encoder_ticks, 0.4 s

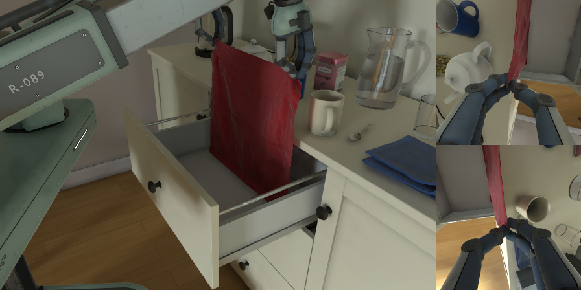R joints -30 109 227 -1 -94 2, 636 171 996, 23 12 -97, 85 45 26, 0, tips 0 -7 146, 12 4 148, -12 2 147. L joints 41 114 86 8 -100 -11, 467 484 994, 27 4 -96, -85 -46 -26, 0, tips 0 7 146, 12 -4 148, -12 -4 148. Torso joints 517. Camera 436 -549 1225, 3 87 -50, 100 -4 0
1702,3283,227,2040,984,2075,0,0,-7,146,12,4,148,-12,2,147,2512,3341,86,2144,911,1928,0,0,7,146,12,-4,148,-12,-4,148,517

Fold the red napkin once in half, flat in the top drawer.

1703,3263,221,2040,1004,2075,0,0,1,143,12,-4,145,-12,-4,144,2512,3316,78,2143,934,1924,0,0,-2,143,12,4,145,-12,3,145,538
